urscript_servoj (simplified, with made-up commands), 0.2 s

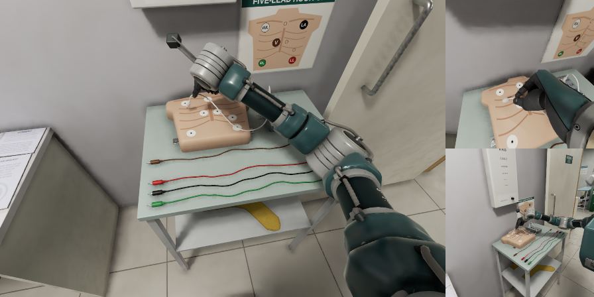R joints 64 25 -54 94 28 -86 95, 680 -31 146, 29 42 -86, 82 -58 0, 0, tips 15 40 125, 16 54 126, 7 45 63, -10 43 56, -22 42 51. Torso joints 612. Base. Head -10 50. Camera 130 -16 529, 63 -11 -77, -17 -99 0
servoj([1.1156, 0.4429, -0.9393, 1.6481, 0.4928, -1.4931, 1.6613])
rq_move(255)
set_thumb([0.015, 0.040, 0.125])
set_index([0.016, 0.054, 0.126])
set_middle([0.007, 0.045, 0.063])
set_ring([-0.010, 0.043, 0.056])
set_little([-0.022, 0.042, 0.051])
set_torso([0.612])
set_base([0.000, 0.000, 0.0000])
set_head([-0.1731, 0.8722])

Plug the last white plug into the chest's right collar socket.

servoj([1.1048, 0.4579, -0.9358, 1.6818, 0.4989, -1.5029, 1.6650])
set_thumb([0.016, 0.055, 0.119])
set_index([0.018, 0.039, 0.120])
set_ring([-0.011, 0.042, 0.056])
set_little([-0.021, 0.042, 0.051])
set_base([0.000, 0.000, 0.0002])
